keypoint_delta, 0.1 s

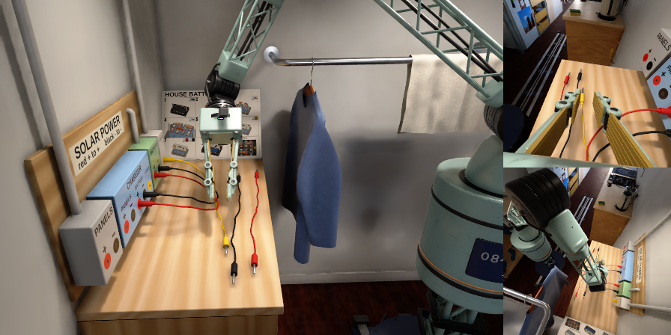R -88 416 766, 1 67 -74, -100 -1 -3, 31. Base. Camera 541, -1 41 91, 100 2 0

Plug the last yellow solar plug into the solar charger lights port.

R500536484513498504514498497 B500500500
